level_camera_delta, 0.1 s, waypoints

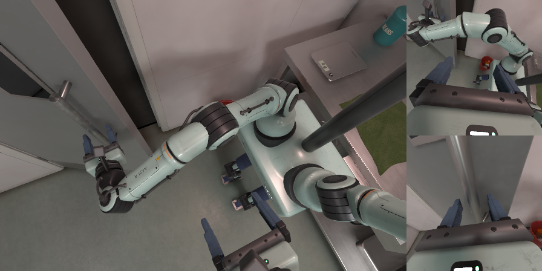R -293 619 234, -45 26 85, 88 0 47, 58. L 70 422 7, -30 61 73, 89 -9 44, 94. Camera 1664, 3 93 36, 100 -4 0

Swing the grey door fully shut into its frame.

R500500500500501501461 L500500500
